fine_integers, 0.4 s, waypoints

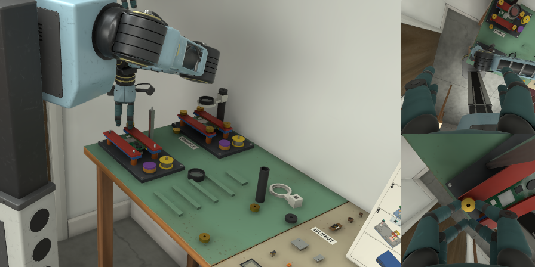R 392 50 68, -1 0 -100, -81 -58 0, 19, tips 19 -17 131, 19 18 131, -19 7 127, -19 -6 127. L 397 108 438, 0 0 -100, 0 -100 0, 112, tips 19 66 131, 19 -66 131, -19 -66 131, -19 66 131. Base. Camera -737 -825 759, 79 42 -45, 50 -86 8
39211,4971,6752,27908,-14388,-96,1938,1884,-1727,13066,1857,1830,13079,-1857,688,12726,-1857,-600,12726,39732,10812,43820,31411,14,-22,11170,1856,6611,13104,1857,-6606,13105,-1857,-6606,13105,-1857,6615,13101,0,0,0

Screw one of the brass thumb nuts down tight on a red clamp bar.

41169,5191,6752,15905,-27052,-33,383,1866,-923,12762,1757,330,12579,-1857,461,12612,-1857,-369,12606,39771,10743,43815,31411,8,-4,11170,1856,6611,13104,1857,-6606,13105,-1857,-6606,13105,-1857,6615,13101,-30,-31,-2
